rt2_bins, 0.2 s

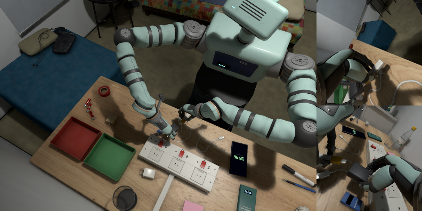R 523 -139 64, -22 13 -97, 45 89 1, 30, tips 13 18 104, 20 61 105, 5 60 105. L 424 -102 58, 20 -7 -98, 27 96 -2, 13, tips 15 -28 105, 20 -54 106, 4 -52 105. Camera 856 -23 881, -45 -23 -86, -46 89 0

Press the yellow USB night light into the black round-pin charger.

0 128 129 127 128 126 131 207 128 128 128 128 128 128 128 128 128 132 126 126 127 128 123 253 127 128 128 128 129 128 128 127 129
